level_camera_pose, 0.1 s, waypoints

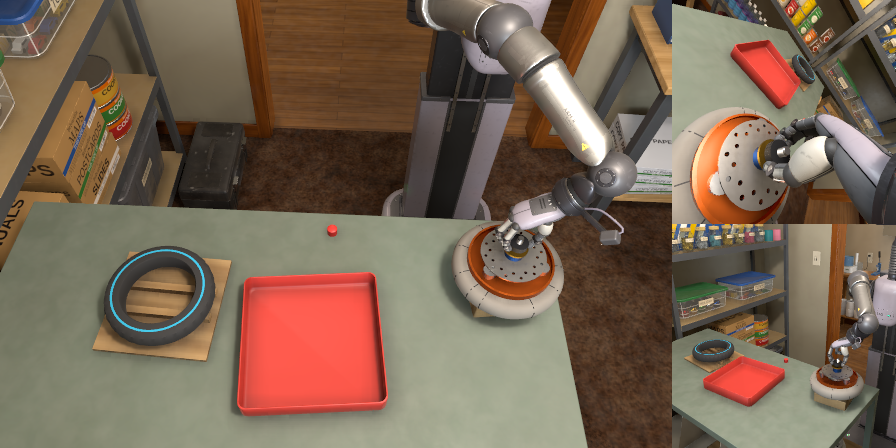R 327 821 543, 1 100 0, -100 0 2, 27, tips 13 20 104, 20 60 105, 5 60 105, -9 33 53. Base. Camera 984, 0 81 58, 100 0 0
R582705386501600500400500502027t500500500i500500500m500500500r500500500 B500500500

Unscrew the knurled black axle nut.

R582705386501600500405500468012t500512497i499492498m500491498r500500496 B500501500
